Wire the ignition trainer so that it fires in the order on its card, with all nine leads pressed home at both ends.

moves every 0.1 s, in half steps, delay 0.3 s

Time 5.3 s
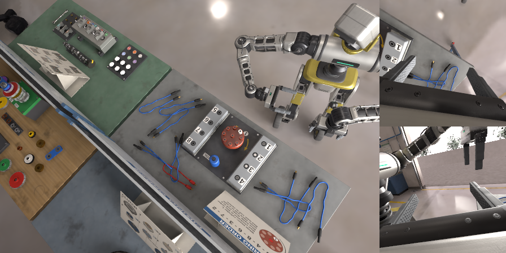C567 R579812396592496461461497408110e523811489 L606810353500600500593500464110e677766363

hold
R497494505500500500460 L515500490498512500460
R491490505498500500460 L529502479496528499460
R488492504498502502460 L544504469496542499460
R488496500500504502475 L555504459496550499500
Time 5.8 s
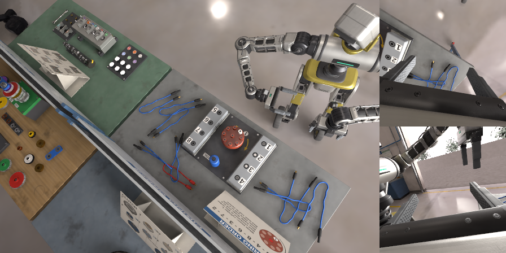C567 R579812395592494461461500408110e523813489 L606810353500600500593500463110e677766363

L560504457494554499500
R498500500 L562504456492556499500e559506491
L564506454492558501460e568508494
L567510451492558503460e572516495
L575516448491554505470e583528498
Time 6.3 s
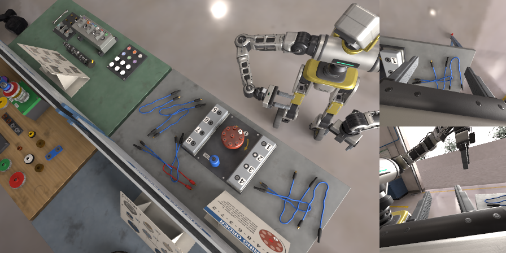C567 R576811396591495459459499409050e523809490 L620811343499600495567496426084e689768360

L579520448491550509500e592532504
L581524449492544513500e593536510
L581528449494538515500e590538517
L580534452494530517500e584536524
L580538456495524519500
